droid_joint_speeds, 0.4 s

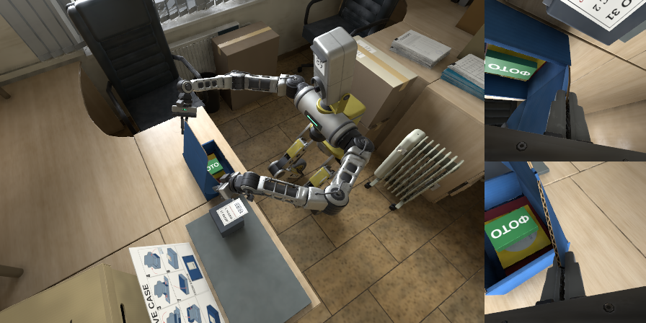R joints 85 46 -59 56 103 -77 -64, 636 -296 923, 44 56 -70, 89 -39 24, 2. L joints 101 29 -92 73 102 -51 -26, 630 50 922, 46 -54 -70, 87 43 24, 2. Torso joints 233. Base. Camera 717 485 1806, -23 -47 -85, -87 49 -4

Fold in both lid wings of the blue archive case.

[-0.04, 0.28, -0.10, 0.71, -0.24, 0.17, 1.25, 1.00, 0.26, 0.00, -0.30, 0.42, -0.35, 0.04, 1.40, 1.00, 0.003, 0.000, 0.000, 0.000]
